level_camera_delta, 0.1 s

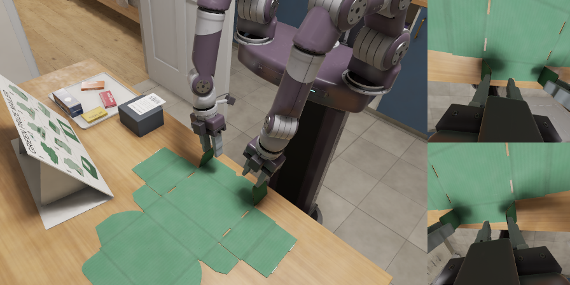R 18 709 732, 17 97 -15, -72 22 66, 38. L 133 709 628, -16 98 14, -73 -22 65, 38. Base. Camera 1617, 2 68 73, 100 -3 0

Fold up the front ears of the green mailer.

R514530486499500498502 L486529514502500501502 B500500500
